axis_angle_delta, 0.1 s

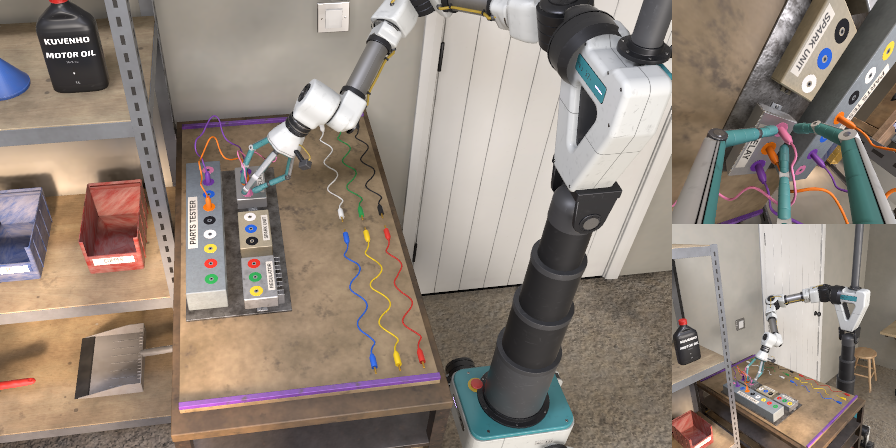R 667 -325 69, 57 -2 -82, 82 0 57, 28, tips 0 -17 198, 19 12 199, -18 11 199. Base. Camera 682 1005 1229, -12 -71 -70, -99 15 2

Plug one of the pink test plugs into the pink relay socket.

position: 0.0 0.0 0.3; rotation: 0.03 1.00 -0.07 0.1; gripper: 3.4; thumb: 0.0 -0.8 0.2; index: 0.0 0.0 0.0; middle: -0.2 0.1 0.0
base: 0.0 0.0 0.0
